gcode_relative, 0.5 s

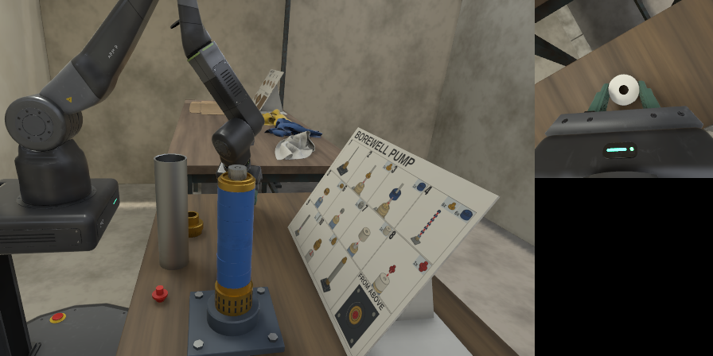R 518 53 747, 20 45 -87, 91 -41 0, 51. Base. Camera 406 -839 1129, 18 92 -33, 98 -17 6

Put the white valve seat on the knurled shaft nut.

G91 G1 X-2.2 Y-19.2 Z49.8 A0.0 B0.1 C-1.5 S41.0
